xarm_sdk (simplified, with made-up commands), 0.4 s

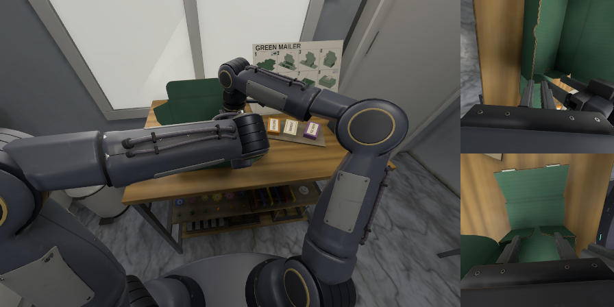R 491 -84 75, 1 1 -100, -100 -3 -1, 63. L 405 -71 100, 60 2 -80, 80 6 60, 12. Base. Camera 49 -11 486, 67 -9 -74, -14 -99 0
right.set_servo_cartesian([490.9, -83.6, 75.3, -179.6, 0.3, -88.2])
right.set_gripper_position(483)
left.set_servo_cartesian([405.3, -70.6, 100.3, 143.0, 1.4, 93.4])
left.set_gripper_position(95)
base.move(0.0, 0.0, 0.0)

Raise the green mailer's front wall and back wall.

right.set_servo_cartesian([487.9, -81.1, 60.7, -180.2, 0.0, -88.0])
right.set_gripper_position(490)
left.set_servo_cartesian([407.3, 3.7, 117.1, 150.4, 8.9, 107.6])
left.set_gripper_position(250)
base.move(-0.1, -0.1, 0.0)
